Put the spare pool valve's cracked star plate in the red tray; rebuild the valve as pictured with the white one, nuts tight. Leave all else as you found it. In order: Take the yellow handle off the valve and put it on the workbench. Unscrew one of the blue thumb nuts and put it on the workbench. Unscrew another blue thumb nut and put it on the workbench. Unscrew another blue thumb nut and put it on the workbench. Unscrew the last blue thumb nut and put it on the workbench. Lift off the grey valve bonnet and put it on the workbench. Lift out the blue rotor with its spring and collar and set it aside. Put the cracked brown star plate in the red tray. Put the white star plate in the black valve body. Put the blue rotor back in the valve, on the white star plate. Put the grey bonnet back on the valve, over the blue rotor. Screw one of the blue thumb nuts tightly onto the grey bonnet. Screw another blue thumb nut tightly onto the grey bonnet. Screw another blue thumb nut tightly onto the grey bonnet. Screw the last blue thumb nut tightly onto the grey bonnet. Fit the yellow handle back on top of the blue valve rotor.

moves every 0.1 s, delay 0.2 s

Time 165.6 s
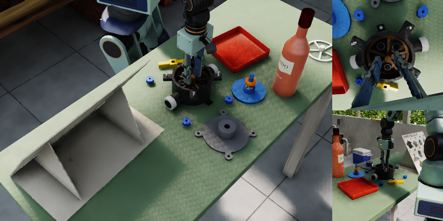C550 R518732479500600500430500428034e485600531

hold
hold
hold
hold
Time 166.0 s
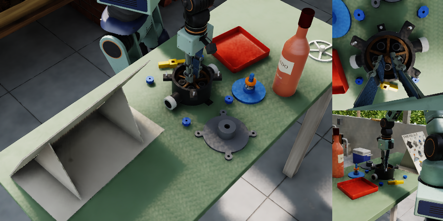C550 R518732479500600500431500428017e485600531

R500494500
R500487500
R500477500
R500471500
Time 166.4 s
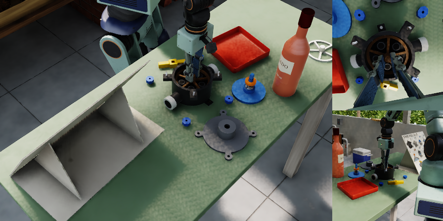C550 R518730479500600500431500428017e485600532

R500471501
R502476502
R510482509500498500500
R519488519500497500500
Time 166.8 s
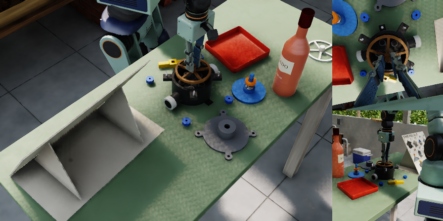C550 R518719479500600500431500428017e483596538

R528494529500495500500
R534499535501494500500
R537502538501494500500
R537504539500494500500
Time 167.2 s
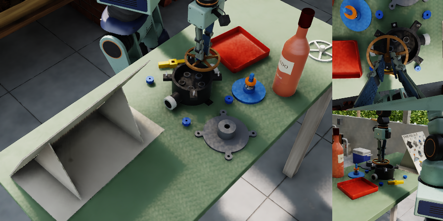C550 R527714489500600500435500424017e485592545

R536506539500494500500
R536507538501494499500
R536508537501494499500
R535509537501494499500
